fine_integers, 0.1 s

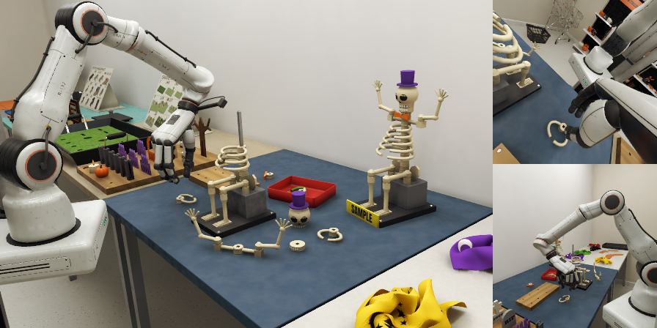R 401 251 93, 0 -1 -100, -77 -64 1, 31, tips 21 40 176, 34 93 178, 9 93 178, -14 57 94, -30 55 84. Camera 414 -1126 542, 13 94 -30, 98 -16 -7
40062,25052,9282,28362,-13258,93,3097,2102,4049,17645,3355,9281,17772,909,9271,17784,-1420,5680,9394,-3016,5545,8430

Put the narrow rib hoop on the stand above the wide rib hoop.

39845,25188,8510,28367,-13253,92,3122,2123,4077,17647,3354,9286,17770,908,9257,17777,-1430,5721,9353,-3021,5606,8383
